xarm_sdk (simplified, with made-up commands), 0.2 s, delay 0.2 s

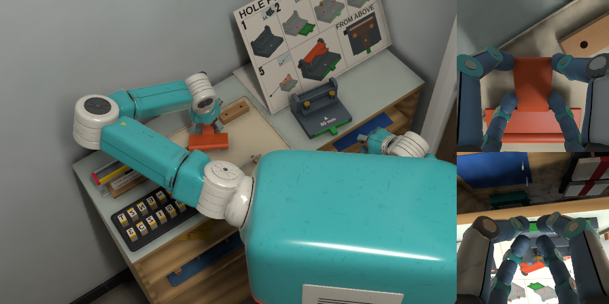R 384 -43 44, 57 39 -73, 9 85 52, 14, tips 0 -14 123, 14 0 124, 0 14 123, -13 0 123. L 423 395 50, 29 6 -96, 78 -59 20, 46, tips 0 30 122, 30 0 122, 0 -30 122, -30 0 122. Base. Camera -569 79 1415, 54 15 -83, 14 -99 -9
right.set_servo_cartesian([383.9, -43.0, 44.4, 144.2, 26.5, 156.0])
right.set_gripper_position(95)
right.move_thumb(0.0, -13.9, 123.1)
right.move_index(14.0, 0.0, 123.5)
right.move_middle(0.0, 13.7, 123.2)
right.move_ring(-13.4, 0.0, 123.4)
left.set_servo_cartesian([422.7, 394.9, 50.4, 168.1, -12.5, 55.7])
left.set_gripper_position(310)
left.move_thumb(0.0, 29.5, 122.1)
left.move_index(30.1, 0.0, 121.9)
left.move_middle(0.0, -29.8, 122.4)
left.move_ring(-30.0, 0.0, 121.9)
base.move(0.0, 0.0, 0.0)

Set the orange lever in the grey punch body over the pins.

right.set_servo_cartesian([384.2, -43.1, 44.2, 144.3, 26.5, 156.1])
right.set_gripper_position(97)
right.move_index(13.9, 0.0, 123.5)
right.move_middle(0.0, 13.4, 123.3)
right.move_ring(-13.5, 0.0, 123.3)
left.set_servo_cartesian([434.1, 317.2, 78.9, 175.4, -10.5, 25.1])
left.set_gripper_position(208)
left.move_thumb(0.0, 7.1, 112.4)
left.move_index(-0.8, 0.0, 107.0)
left.move_middle(0.0, 1.8, 106.7)
left.move_ring(0.4, 0.0, 107.2)
